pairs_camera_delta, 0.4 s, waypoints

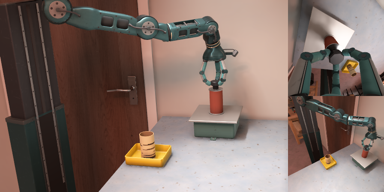R 302 -57 1759, 5 100 4, -42 5 -90, 37, tips 0 -27 152, 23 13 151, -23 13 150. Base. Camera 1570, -8 -96 -28

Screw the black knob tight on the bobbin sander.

position x=+1 y=-3 z=+0 rotation rx=+3.7 ry=+14.3 rz=+3.4 grip=-15 thumb thumb_x=+0 thumb_y=+36 thumb_z=-21 index index_x=-41 index_y=-23 index_z=-32 middle middle_x=+40 middle_y=-23 middle_z=-29 | base forward=+0 left=+0 turn_left=+0.0
